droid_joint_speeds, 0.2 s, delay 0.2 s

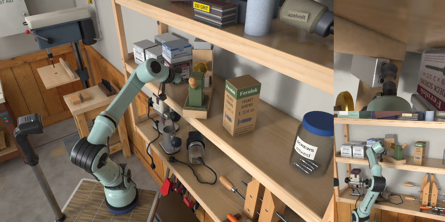R joints -10 -37 -24 108 -51 57 16, 468 -386 1588, 58 -65 -50, 54 76 -36, 40. Camera -533 -572 2136, 79 23 -56, 24 -97 -7

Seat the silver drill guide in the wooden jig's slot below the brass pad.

[-0.01, 0.01, -0.02, -0.01, 0.00, -0.01, -0.01, 0.00]
